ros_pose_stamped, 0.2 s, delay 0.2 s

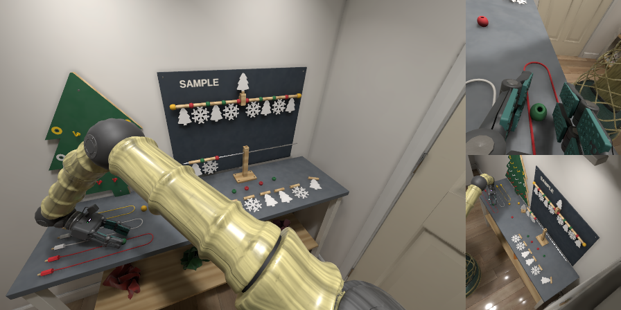R 721 -19 41, -57 -63 -53, -74 67 0, 40. Base. Head -41 31. Camera 119 -59 653, 65 -56 -51, -65 -76 0
pose: {position: {x: 0.7212, y: -0.0187, z: 0.0409}, orientation: {x: 0.357, y: -0.797, z: 0.198, w: 0.445}}
gripper: {position: 0.0402}
base: {forward: 0.0000, left: 0.0000, turn_left: 0.000}
head: {pan: -0.713, tilt: 0.534}

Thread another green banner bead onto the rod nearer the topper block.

pose: {position: {x: 0.7206, y: -0.0184, z: 0.0316}, orientation: {x: 0.357, y: -0.797, z: 0.198, w: 0.445}}
base: {forward: -0.0001, left: 0.0000, turn_left: 0.000}
head: {pan: -0.711, tilt: 0.534}
